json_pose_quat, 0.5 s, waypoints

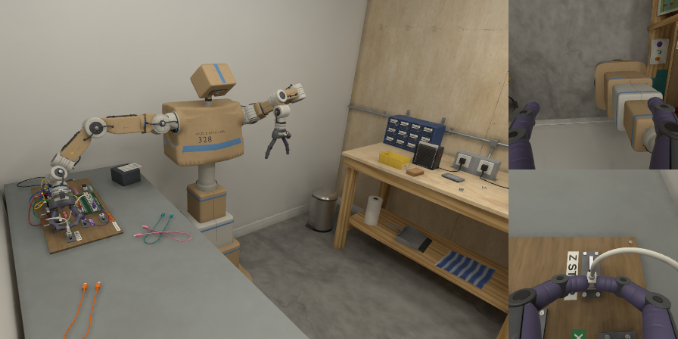R 247 -763 42, 67 -2 -74, -3 -100 0, 4, tips 0 -12 130, 0 9 131. L 313 262 219, 0 0 -100, 0 -100 0, 126, tips 0 75 146, 0 -74 147. Base. Camera 1573 -857 814, -73 56 -38, 59 81 6
{"right": {"position": [0.247, -0.763, 0.042], "rotation": [0.007, 0.933, -0.014, 0.361], "gripper": 0.004, "thumb": [0.000, -0.012, 0.130], "index": [0.000, 0.009, 0.131]}, "left": {"position": [0.313, 0.262, 0.219], "rotation": [0.000, 1.000, 0.001, -0.001], "gripper": 0.126, "thumb": [0.000, 0.075, 0.146], "index": [0.000, -0.074, 0.147]}, "base": [0.000, 0.000, 0.000]}

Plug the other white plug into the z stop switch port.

{"right": {"position": [0.247, -0.762, 0.036], "rotation": [0.006, 0.934, -0.015, 0.356], "gripper": 0.000, "thumb": [0.000, 0.002, 0.121], "index": [0.000, -0.016, 0.108]}, "left": {"rotation": [0.001, 1.000, 0.001, -0.001]}, "base": [0.000, 0.000, 0.001]}
